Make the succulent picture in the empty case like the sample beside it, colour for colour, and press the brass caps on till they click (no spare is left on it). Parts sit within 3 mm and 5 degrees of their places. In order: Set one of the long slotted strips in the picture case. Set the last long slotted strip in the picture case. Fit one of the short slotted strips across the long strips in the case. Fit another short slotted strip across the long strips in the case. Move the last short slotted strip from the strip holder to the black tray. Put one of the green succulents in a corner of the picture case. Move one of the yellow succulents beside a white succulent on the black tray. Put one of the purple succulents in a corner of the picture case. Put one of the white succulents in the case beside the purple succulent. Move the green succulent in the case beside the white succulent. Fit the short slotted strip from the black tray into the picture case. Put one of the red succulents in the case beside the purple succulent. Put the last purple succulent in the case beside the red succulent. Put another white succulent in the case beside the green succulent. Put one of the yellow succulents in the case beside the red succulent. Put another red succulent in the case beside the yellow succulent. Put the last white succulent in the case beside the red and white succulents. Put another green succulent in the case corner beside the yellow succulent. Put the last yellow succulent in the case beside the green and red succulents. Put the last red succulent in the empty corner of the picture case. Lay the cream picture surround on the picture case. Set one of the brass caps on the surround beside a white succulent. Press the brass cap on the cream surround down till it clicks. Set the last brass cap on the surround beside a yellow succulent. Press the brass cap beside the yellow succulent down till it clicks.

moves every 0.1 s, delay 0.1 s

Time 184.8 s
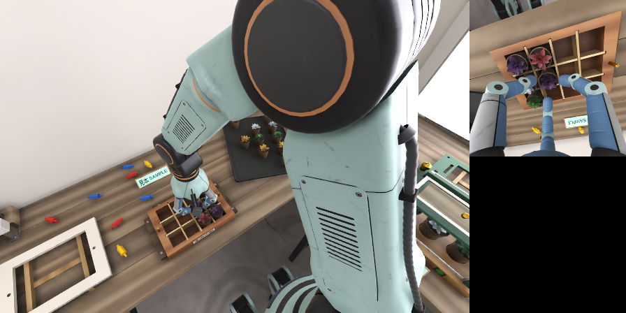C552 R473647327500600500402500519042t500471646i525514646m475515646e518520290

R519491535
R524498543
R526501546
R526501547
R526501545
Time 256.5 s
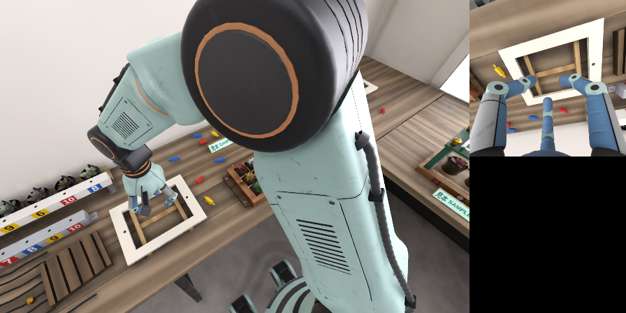C552 R448639322500600500402500520043t500471647i526515646m475515647e510523289

hold
hold
hold
hold
hold
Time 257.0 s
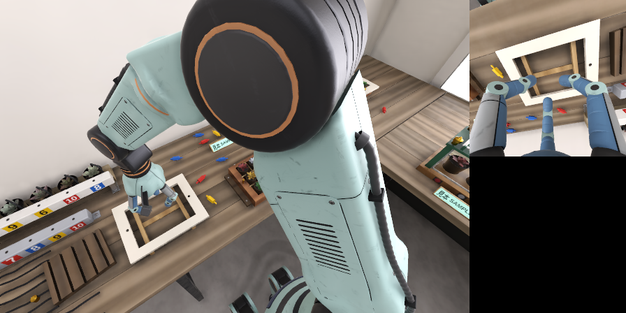C552 R448639322500600500402500520043t500471647i526515646m475515647e509523288

R498501502500503499500t500494500i505503500m495503500
R496501506499506499500
R492502510499510498500t500496500
R489503514499514498500
R487504516498517497500
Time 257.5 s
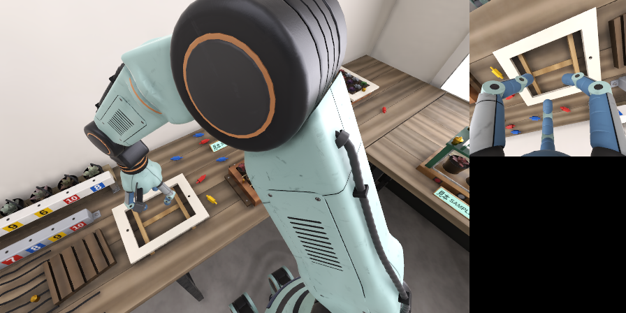C552 R446639325503600498405503531054t500465647i530517646m470517647e507525290

R487504516498518497500
R486504517498518497500
R486504517498518497500
R486504517498518497500
R486504517499518497500
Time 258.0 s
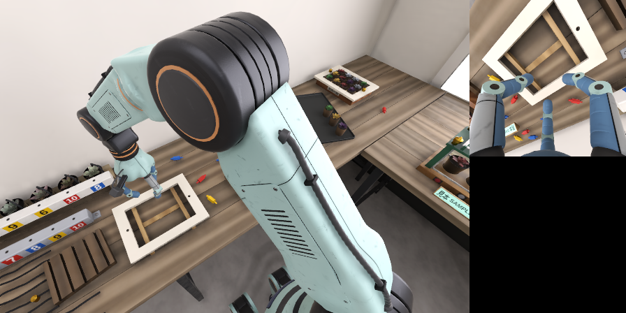C552 R439642334507599493421510561054t500465647i531518646m470518647e499533297

R488505516499518497500
R489506514498518497500
R491513512498514498500
R492520510499509499500
R495521506
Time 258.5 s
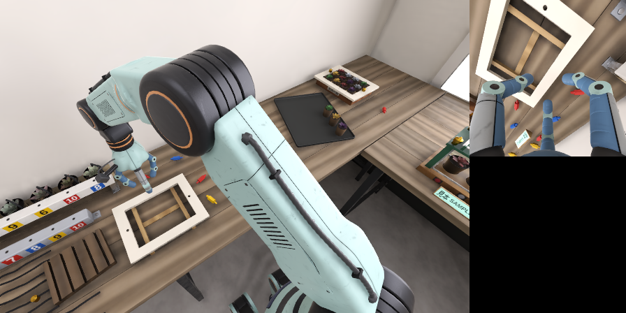C552 R433647341509599487443516581054t500465647i531518646m470518647e492543304

R498518502
R500510500
hold
R500500500
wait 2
R500505500
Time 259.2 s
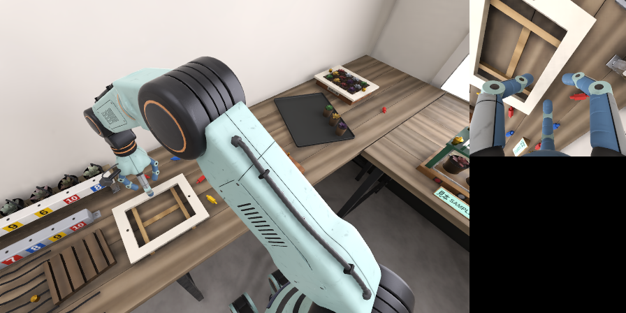C552 R432653342509599487445516582054t500465647i531518646m470518647e489548306

R500511500
R500517500
R500520500
R500518500500501500500
R500513500
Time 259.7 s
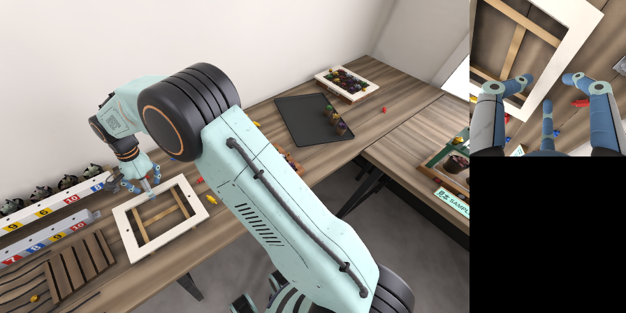C552 R432659342509599487445516582054t500465647i531518646m470518647e487551308

R500506500
hold
hold
Rt500506500i495497500m505497500
Rt500512500i490494500m510494500
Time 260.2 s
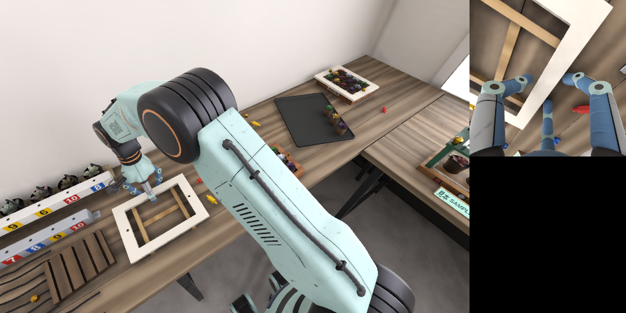C552 R432663342509599487445516582054t500465647i530518646m470518647e487553308

Rt500512500i490494500m510494500
Rt500512500i490494500m511494500
Rt500502499i499499499m506496499
Rt500513494i487491493m513490493
Rt500524487i475483483m524483483
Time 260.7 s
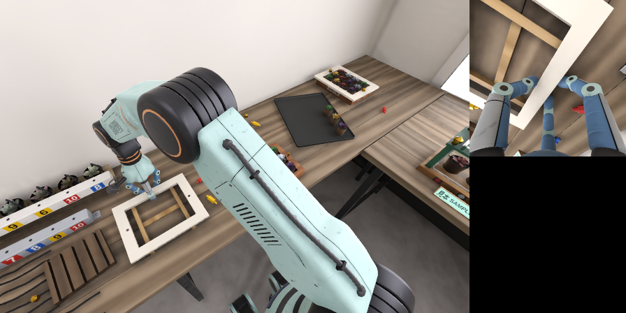C552 R432662342509599487445516582034t500474648i521514647m480514647e487553308

Rt500532482i469479477m530479476
Rt500530483i475481480m525480479
Ri483483485m517482484
Ri484483486m516483485
R500497500501500500500
R500494500
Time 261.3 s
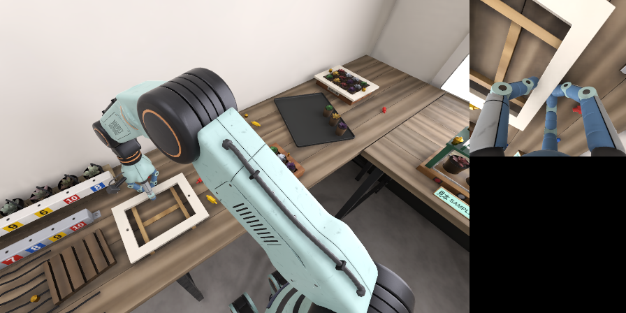C552 R432662342509599487445516582018t500476646i506512640m494512640e487553308

R500490500
R500488500
R500489500
R500490500
R500493500
